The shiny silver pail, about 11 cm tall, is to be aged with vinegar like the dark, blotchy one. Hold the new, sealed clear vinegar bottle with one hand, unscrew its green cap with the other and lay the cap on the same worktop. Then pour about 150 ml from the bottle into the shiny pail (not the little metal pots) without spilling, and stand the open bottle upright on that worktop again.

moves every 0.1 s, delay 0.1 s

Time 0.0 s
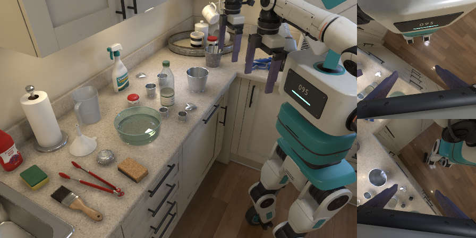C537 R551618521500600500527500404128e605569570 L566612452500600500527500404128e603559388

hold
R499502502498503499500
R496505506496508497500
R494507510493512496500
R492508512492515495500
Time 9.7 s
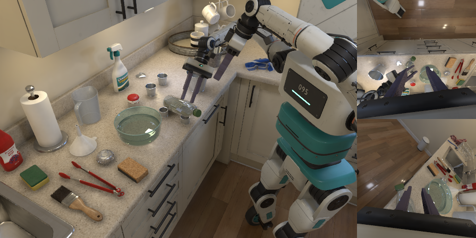C537 R507660495467574441409458498040e586604584 L536616475467593518462504408064e592566397

R499510509516493497540
R498509509515493498540
R498509509515493498527
R499509510516493498500
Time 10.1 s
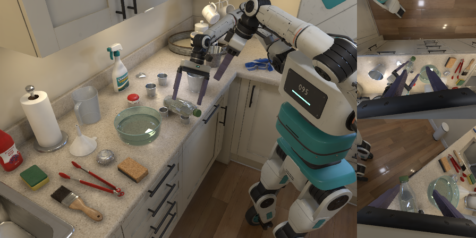C537 R507663498475586455409463481113e579590575 L536616475466593518462504408064e592566397

R499509509516493498500
R498509509516493498500
R498509510516493498500
R498508510516493498500
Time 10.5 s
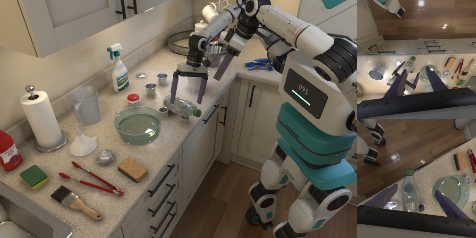C537 R506668502483596477411475462128e572581565 L536616475466593518462504408064e592566397

R498507510516493498500e485491477
R499508511516493498500e485498481
R498508510515494498500e485502484
R498506509513494498500e486504486
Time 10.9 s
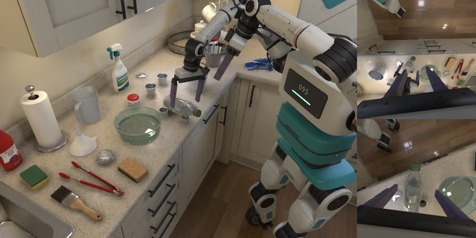C537 R506672507487599500416489447128e566577554 L536616475466593518462504408064e592566397

R498505507511495499500e488504489
R499503504507497499500e493503494
R500501502
hold
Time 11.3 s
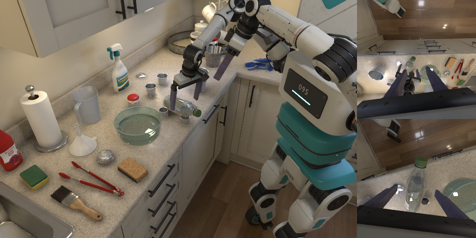C537 R505674510489598515420500441128e560578550 L536616475467593518462504408064e592566397

hold
hold
R499512502500500500477e496509504
R498524504e491518507
R497529505e491516504
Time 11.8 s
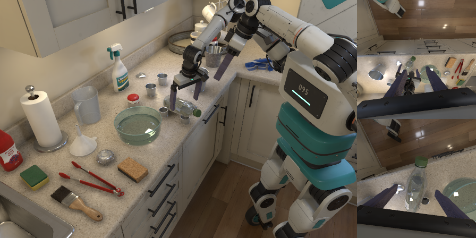C537 R505674510489598515420500441128e560580550 L536616475467593518462504408064e592566397

R496527504500500501500e492512500
R498521503
R499513502
R499506502
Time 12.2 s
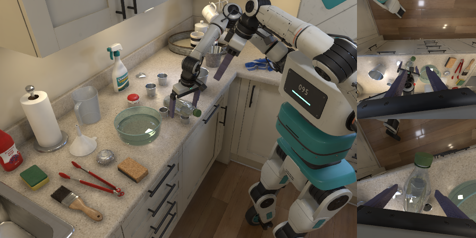C537 R503687512489598515419500441117e556586551 L536616475467593518462504408064e592566397

hold
R500500500
R501500500500501500460
R500500500500501500460
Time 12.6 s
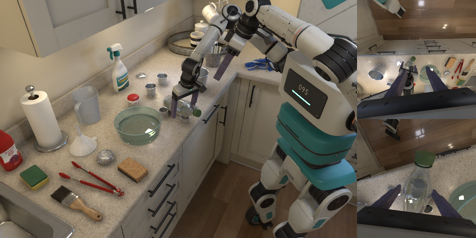C537 R503689513489598515420500441105e556586551 L536616475467593518462504408064e592566397

R500500500500500500460
R500500500500500500490
R500500500500500500490
R500500499500500500490
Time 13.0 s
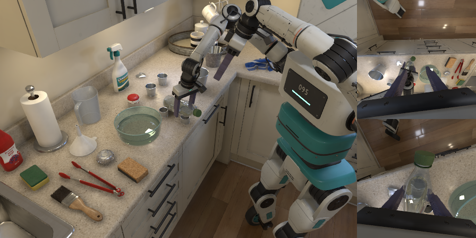C537 R503689513489598515419500441074e556586551 L536616475467593518462504408064e592566397

hold
hold
R500500500
hold
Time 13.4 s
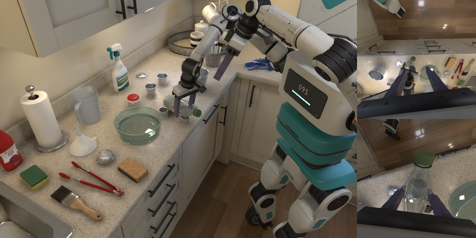C537 R503689512489598515419500441074e556586551 L536616475467593518462504408064e592566397

hold
R500489500499500500500 L498500501500501500500
R500479499497501500500 L497500502500502501500
R498476497493502502500 L497500503500503502500
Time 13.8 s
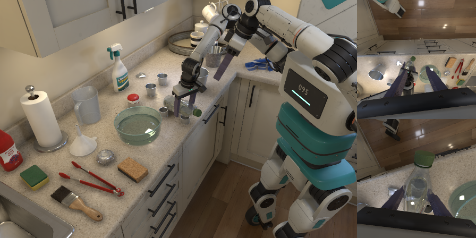C537 R504687513490598515419500441074e556586552 L536616475467593518462504408064e592567397

R500479496490504503500 L497500503500503502500
R500480495486506503500 L496501504500502502500
R500480494484507502500 L495501504501502502500
R501480492484507502500 L495501503501503502500
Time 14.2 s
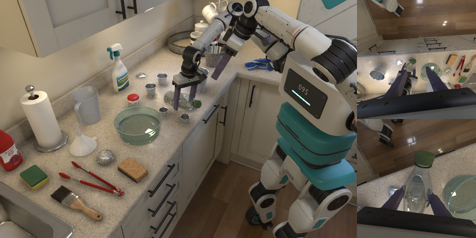C537 R503679511487599502417491446074e563587561 L535616476465592519458503409064e592567397

R502480490484506503500 L496501503500503502500
R502480488484506503500 L496501503500503502500
R503481487484507503500 L495502505500504502500
R504482485484507503500 L494502504501504502500
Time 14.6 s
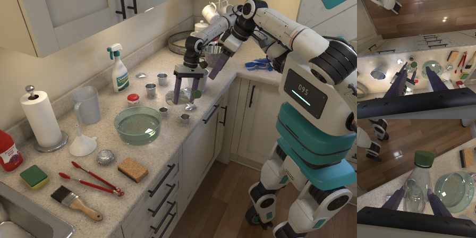C537 R504670507482595475412474461074e572593572 L532617478463591521454502411064e591568397

R505483484484507503500 L495503503501503502500
R505484483483507503500 L496503503501503502500
R506486482483506503500 L496503504500503502500
R506487481484506502500 L496503503500503502500
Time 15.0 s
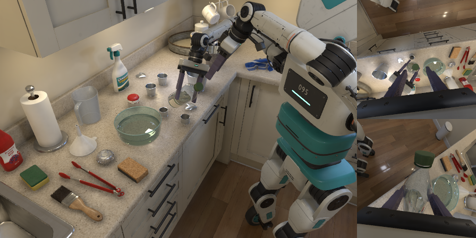C537 R506663500475585454410462479074e579603580 L530618480462589524449502414064e589570397

R506488481484506502500 L496504503500503502500
R506489481484507503500 L497504502501503502500
R507489482484507503500 L498504503501503502500
R506490484485506503500 L498504502500503502500
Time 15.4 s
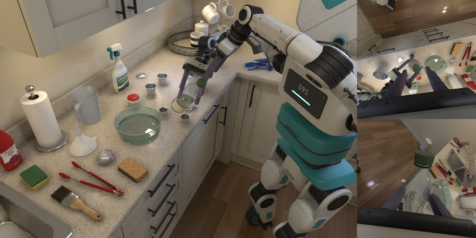C537 R508658491466570437410456499074e585615585 L528620481461588527445501417064e588571397

R505491487488504502500 L498504501500503502500
R503495492493502501500 L498504501
L498503501500502501500
hold
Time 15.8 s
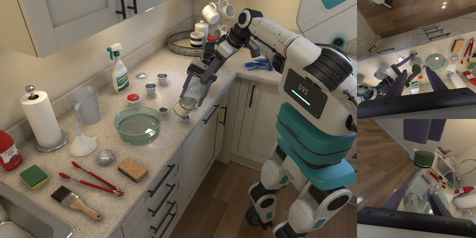C537 R510654486460557428412454513074e590626587 L527622482460587528442499419064e587572396

R501499501
hold
hold
hold
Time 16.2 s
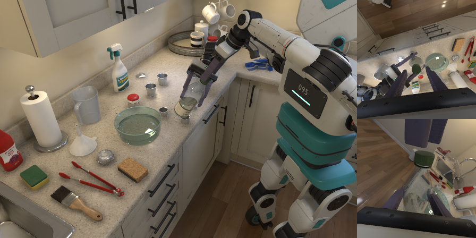C537 R511655486460557428412455513074e590626587 L527622482459587529441499420064e587572396

L498503502500500500486
L497507503
L496510503
L495510503
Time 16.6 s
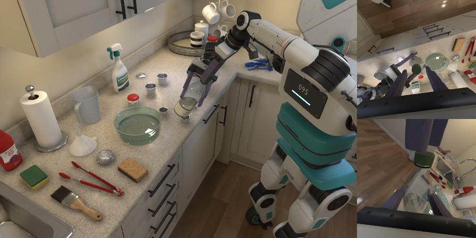C537 R511655486460557428412455513074e590626587 L526623483459587529441499420055e587573396

R500499500 L496509503
L497508503
L498505502
hold
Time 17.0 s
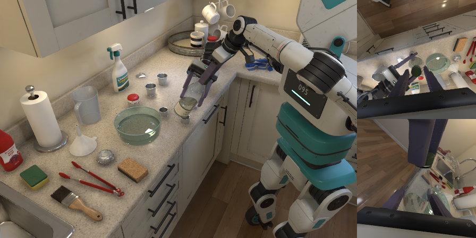C537 R511655486460557428412455513074e590626587 L524627484459587529441499420050e585575398

hold
L500500500500500500460
L500500500500500500460
L501500500500500500460
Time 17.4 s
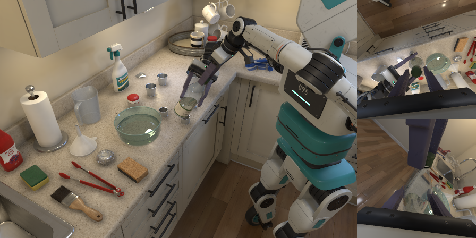C537 R511655486460557428412455513074e590626587 L524628484459587529441499420050e585575398

hold
L500499500500500500466
hold
hold
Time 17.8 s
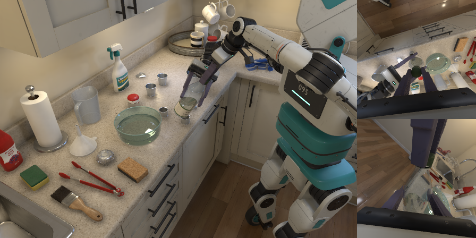C537 R511654486460557428412455513074e590626587 L524628484459587529441499420033e585575398

R500499500501500501500
hold
hold
hold
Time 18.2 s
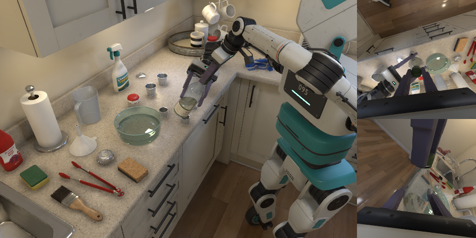C537 R510654486460557428412454513074e590626587 L524628484459587529441499420033e585575398

hold
L501500500510480494500e504494501
L501500500519460487500
L500499500523451484500
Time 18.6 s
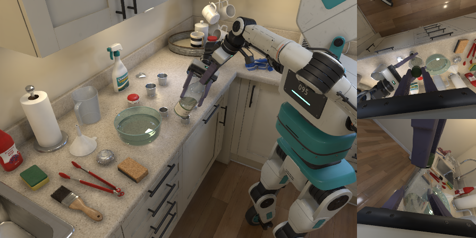C537 R511655485462558428411455511074e589625587 L524628484459587529449505414033e585574398

L500500500524450484500
L500500500523451484500e509489505
L500500500522453484500
L500500501522453485500
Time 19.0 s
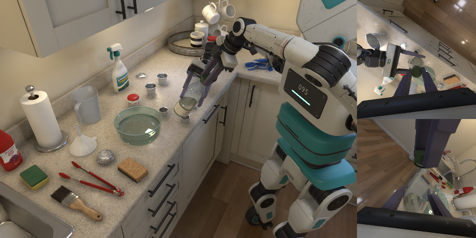C537 R510655486460557428412454513074e590626587 L524628484459587529514537408033e589570399

L500500500522452485500
L500500500523452484500e511490507
L500500500523453484500
L500500501522453485500
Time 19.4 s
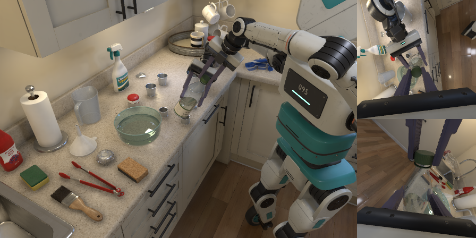C537 R510655486460557428412455513074e590626587 L524628484460587529581549467033e593566402

L500500501522452485500
L500500501522452485500
L500500500522453485500e513491512
L500501500522453484500
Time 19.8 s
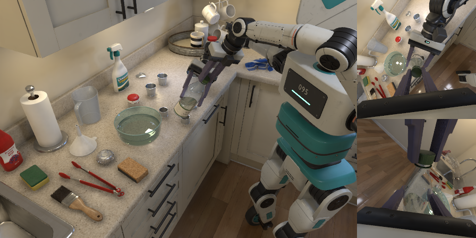C537 R510655486460557428412455513074e590626587 L524628484459587529586526544033e597562405

L500500501522452484500e507496508
L500500501522452485500e502498503
L500501500522453485500e500500501
L500501500522453484500e501500501
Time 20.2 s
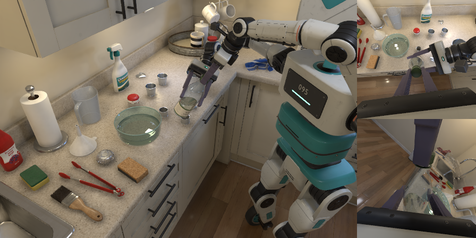C537 R510654486460557428412455513074e590626587 L524628484459587529535486593033e601560408

L499501500522452484500e500501501
L500501501522452485500e499501500
L500501500522453485500e499501499
L499501500523453484500e499500500
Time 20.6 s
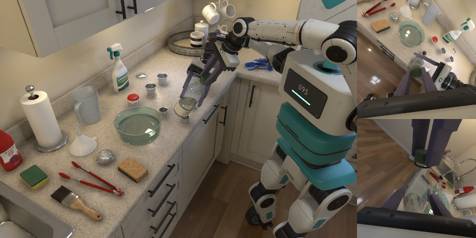C537 R510655486460557428412455513074e590626587 L524628484459587529462455581033e601560408

L499501500523453484500e500500502
L500501500522453484500e501500502
L500501500520456486500
L501498499513472491500
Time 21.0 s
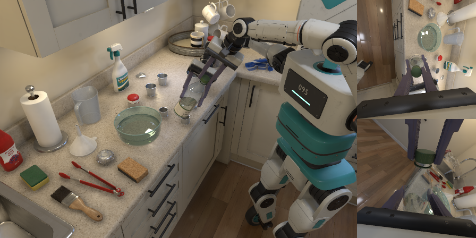C537 R510655486460557428412455513074e590626587 L524628484460587529413454517033e601560409

L503494498
L504491497
L505490497
L505491497
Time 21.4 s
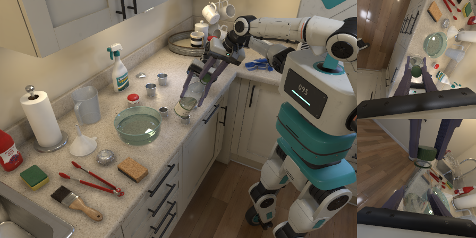C537 R510654485460557428412454513074e590626587 L525625484459587529409461490033e604558409

L505493497
L503495498
hold
hold
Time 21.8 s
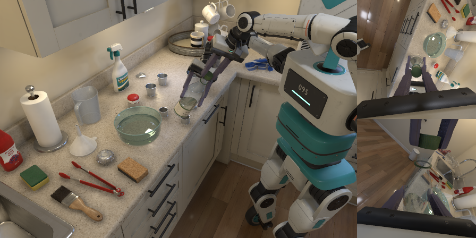C537 R511654485460557428412454513074e590626587 L527622482459586529409460490033e605557408

hold
Le497501498
Le490505492
Le484509486
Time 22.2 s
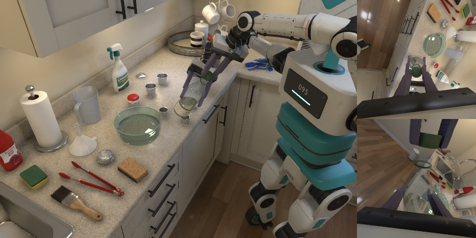C537 R510654485460557428412454513074e590626587 L527622483459587529409460490033e605557408

Le480513484
L500500500e479515484
Le479516486
Le479518487
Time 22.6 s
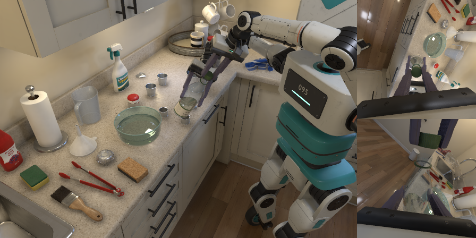C537 R510655485460557428412454513074e590626587 L527622483459587529409460490033e597562401

Le479521489
Le479523491
R501499501499501500500 L499500498e481521492
R502499506496503497500 L498499490497504501500e489513491
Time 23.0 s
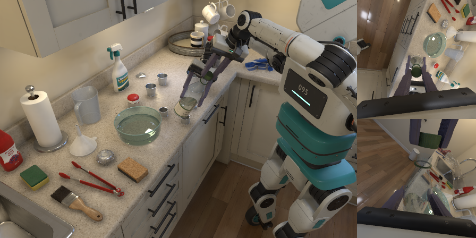C537 R510655485460557428412454513074e590626587 L527622483459587529409460490033e588571396

R504499510493505495500e513524502 L497499483494509502500e496506488
R506497514490506493500 L495499477492512503500
R507497516489507492500 L493500473491513504500
R506497517488508491500 L492502471490514504500
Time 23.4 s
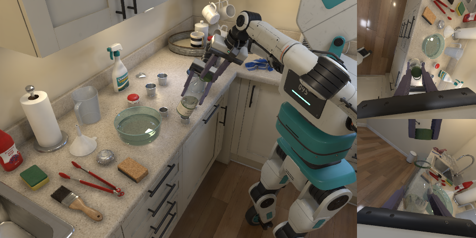C537 R512654490459553425410463523074e595636588 L525622476460587527410458503033e585575391

R506497517487509490500 L491504470490515504500
R507497518487509490500 L489506471490515504500e495512483
R507497518487509491500 L487509473490515504500
R506497518487509491500 L485513475490515504500
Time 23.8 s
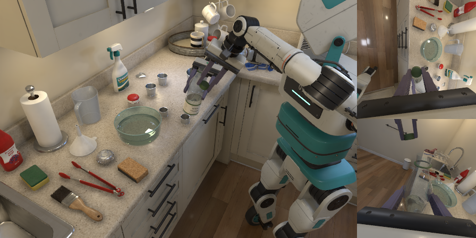C537 R514653496457545422410480538074e605650585 L521623465460588524415454526033e584578383

R507497517487508490500 L485515477490515504500
R506497518487508490500 L484517479490515505500
R506497518487509491500 L483520482490515505500
R506497519487509491500 L483521485490515505500
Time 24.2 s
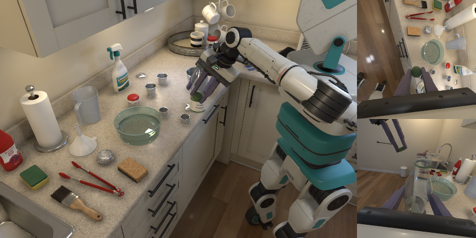C537 R518652505452535420415505553074e615660581 L514630453459589519429456555033e582583378

R507497518487509490500 L483523488490515504500
R506498519487509490500 L483524491490515504500
R506498519486508490500e521506492 L483525493490515504500
R506498519486508490500 L483525494490515505500
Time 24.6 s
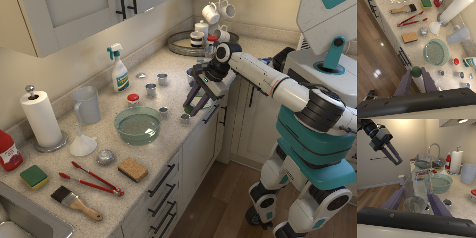C537 R520651513446528421425525560074e625666577 L507639448458589516444461573033e579589377

R505498519487509490500 L483525496490515505500
R505498519487509490500 L483526497490515505500
R505499520487509490500 L483526499490515504500
R504500520486509490500 L484526500490515504500
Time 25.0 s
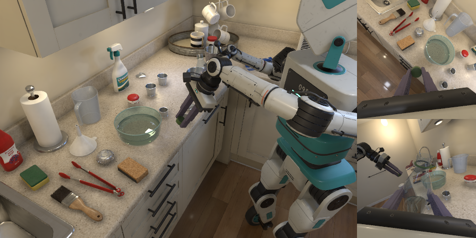C537 R523651522438520424440551562074e634667573 L499651446455589512469472591033e576595379

R504501520486509491500 L484526501491515505500
R504502520487509491500 L483527501491514505500
R503503520487509490500 L482530502492512504500
R501505520486508490500 L479537504496507502500
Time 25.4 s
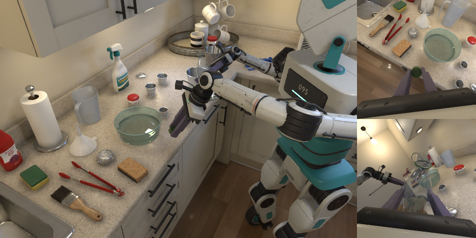C537 R525652531430514430457571557074e641669569 L491663446452587509492485598033e573601383

R500507519486508490500 L475544505499503501500
R499510518486509489500 L473547505
R498511517486509490500 L475544505
R496513514487508490500 L480536504
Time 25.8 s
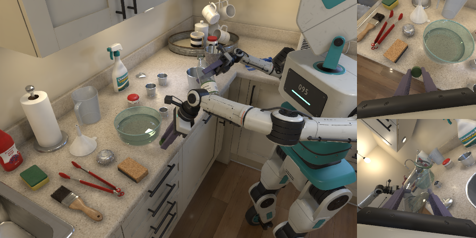C537 R525655540424512437476586544074e647668566 L481682448452587509499489599033e570614392

R494513511488508491500 L485527503
R494512508489507492500 L490517501
R495510506491506493500 L494509501
R498505503495503496500 L497504500
